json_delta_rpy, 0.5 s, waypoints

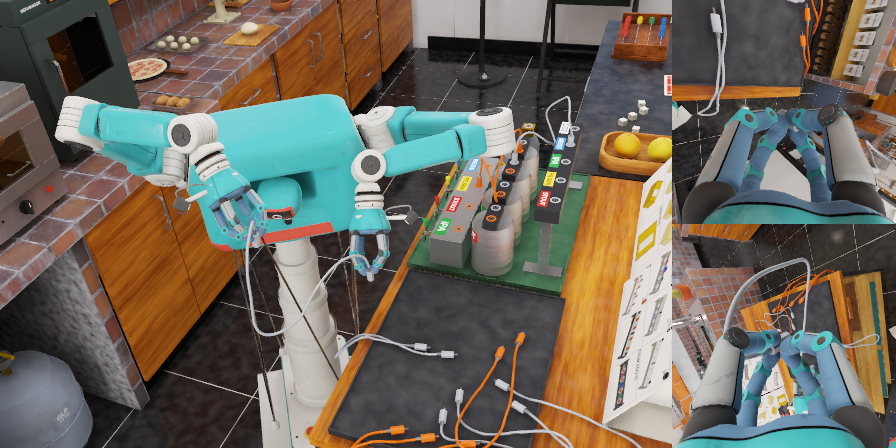R 535 -64 418, 59 34 -74, -81 30 -51, 6, tips 0 -14 121, 5 0 115, 0 5 116, -15 0 121. L 461 153 223, 62 -16 -77, 72 49 49, 3, tips 0 11 119, 3 0 116, 0 -6 116, -16 0 122. Base. Camera 1524 14 1138, -80 6 -59, 15 98 -11

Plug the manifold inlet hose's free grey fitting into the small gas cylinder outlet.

{"right": {"position": {"x": -3.1, "y": -61.8, "z": -20.8}, "rotation": {"roll": -0.2, "pitch": 0.2, "yaw": 0.0}, "grip": 0.00, "thumb": {"thumb_x": 1.0, "thumb_y": 23.0, "thumb_z": -16.0}, "index": {"index_x": -19.0, "index_y": 0.0, "index_z": -15.0}, "middle": {"middle_x": 0.0, "middle_y": -20.0, "middle_z": -16.0}, "ring": {"ring_x": 32.0, "ring_y": -3.0, "ring_z": -25.0}}, "left": {"position": {"x": -4.6, "y": -19.3, "z": 27.4}, "rotation": {"roll": -2.9, "pitch": -6.3, "yaw": -1.8}, "grip": 0.00, "thumb": {"thumb_x": -1.0, "thumb_y": -25.0, "thumb_z": -20.0}, "index": {"index_x": -29.0, "index_y": 0.0, "index_z": -31.0}, "middle": {"middle_x": 0.0, "middle_y": 30.5, "middle_z": -32.4}, "ring": {"ring_x": 43.0, "ring_y": -1.0, "ring_z": -47.0}}, "base": {"forward": -0.1, "left": 0.0, "turn_left": 0.0}}
